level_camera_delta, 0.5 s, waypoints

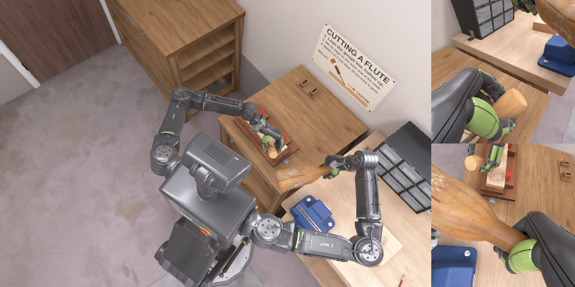R 423 1212 404, -11 91 -40, -24 36 90, 0, tips 15 49 120, 22 51 125, 4 43 122, -13 47 122, -27 48 108. L 224 1294 555, 2 85 -53, -100 2 0, 32, tips 15 -22 124, 20 -71 125, 4 -69 125, -13 -65 122, -28 -67 109. Base. Camera 2278, -2 91 42, 100 2 0

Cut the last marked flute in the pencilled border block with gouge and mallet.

R500498500500500502500t510536475i496467480m502492495l500501500 L500504503500500500485t504463486i500521494m501510497r500504499l500499500 B500500500
